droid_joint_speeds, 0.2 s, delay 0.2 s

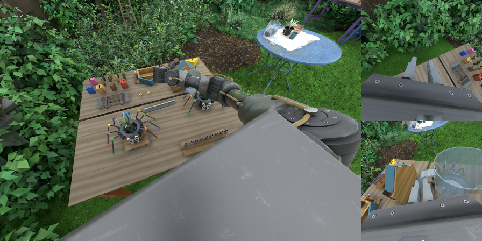R joints 57 25 -64 72 -2 -112 105, 672 -396 299, 22 -85 -47, -97 -25 0, 7. L joints 127 25 -141 109 -71 -19 30, 617 382 450, 53 49 -69, 68 -73 0, 28. Torso joints 915. Base. Camera 109 -39 797, 46 -27 -84, -51 -86 0

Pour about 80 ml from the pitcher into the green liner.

[0.00, 0.00, 0.00, 0.00, 0.00, 0.00, 0.00, 0.95, 0.00, -0.01, 0.00, 0.00, 0.00, 0.00, 0.00, 0.75, 0.000, 0.000, 0.000, 0.00]
